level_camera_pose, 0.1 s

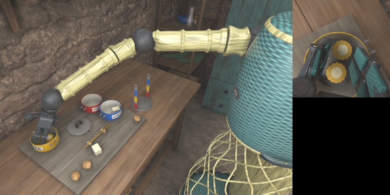R -472 752 614, -43 90 -11, -22 1 97, 47. Base. Camera 824, 3 63 77, 100 -4 0
R382688403457590489478501597047 B500500500

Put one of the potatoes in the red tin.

R383678402457590489477501597047
